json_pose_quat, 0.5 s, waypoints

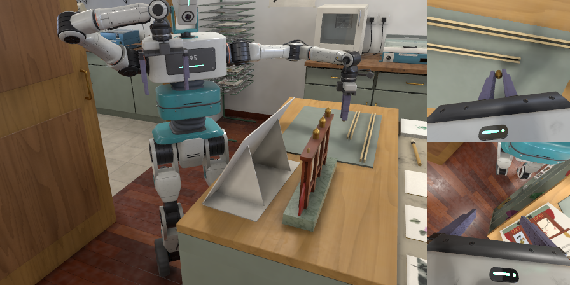R 345 -136 328, 0 0 -100, 0 100 0, 128. L 263 666 86, 1 1 -100, 90 -43 0, 20. Base. Camera 1525 -301 663, -87 24 -42, 28 96 -3
{"right": {"position": [0.345, -0.136, 0.328], "rotation": [0.001, 0.000, 1.000, 0.001], "gripper": 0.128}, "left": {"position": [0.263, 0.666, 0.086], "rotation": [0.002, -0.847, -0.532, -0.004], "gripper": 0.020}, "base": [0.000, 0.000, 0.000]}

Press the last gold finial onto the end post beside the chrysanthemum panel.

{"right": {"position": [0.346, -0.135, 0.328]}, "left": {"position": [0.384, 0.651, 0.224], "rotation": [0.002, -0.904, -0.428, -0.002], "gripper": 0.000}}
